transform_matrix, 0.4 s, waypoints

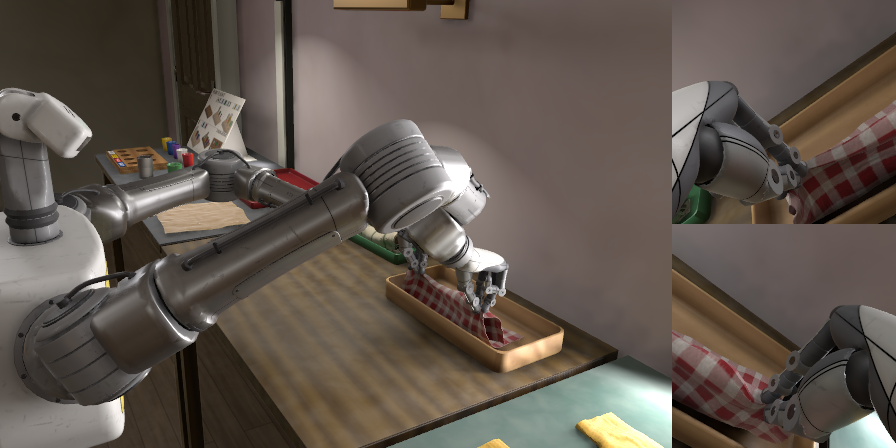R 775 -118 102, 18 0 -98, 98 1 18, 0, tips 17 41 135, 26 51 135, 7 51 135, -11 47 60. L 773 83 102, 17 0 -98, -98 -2 -17, 0, tips 18 -50 134, 28 -54 136, 4 -46 133, -11 -47 60. Base. Camera 38 -879 626, 46 82 -34, 87 -48 1
right matrix: -0.014 0.984 0.176 0.775 1.000 0.014 0.003 -0.118 0.001 0.176 -0.984 0.102; gripper: 0.000; thumb: 0.017 0.041 0.135; index: 0.026 0.051 0.135; middle: 0.007 0.051 0.135; ring: -0.011 0.047 0.060
left matrix: 0.018 -0.985 0.174 0.773 -1.000 -0.018 0.001 0.083 0.002 -0.174 -0.985 0.102; gripper: 0.000; thumb: 0.018 -0.050 0.134; index: 0.028 -0.054 0.136; middle: 0.004 -0.046 0.133; ring: -0.011 -0.047 0.060
base: 0.000 0.000 0.000

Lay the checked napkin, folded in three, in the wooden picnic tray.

right matrix: -0.014 0.984 0.175 0.787 1.000 0.014 0.004 -0.117 0.001 0.176 -0.984 0.099; thumb: 0.019 0.064 0.125; index: 0.022 0.042 0.131; middle: 0.005 0.040 0.129
left matrix: 0.018 -0.985 0.169 0.782 -1.000 -0.016 0.009 0.084 -0.006 -0.169 -0.986 0.104; thumb: 0.020 -0.070 0.125; index: 0.023 -0.042 0.131; middle: 0.006 -0.040 0.130
